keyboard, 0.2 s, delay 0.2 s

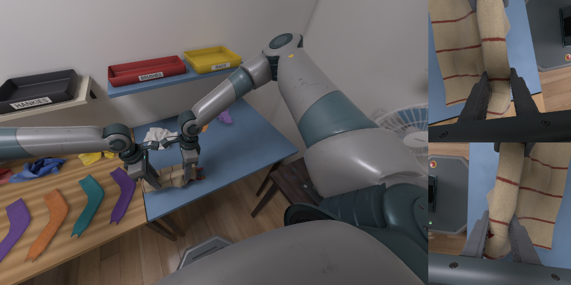R -122 567 303, -17 96 -20, -34 14 93, 31. L -237 565 264, 18 98 -8, 34 -14 -93, 31. Base. Head -23 49. Camera 652, 0 76 65, 100 0 0

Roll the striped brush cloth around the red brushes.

R> d5 f3 s14 k5 l1 x3 L> d6 f3 s14 k4 l1 x4
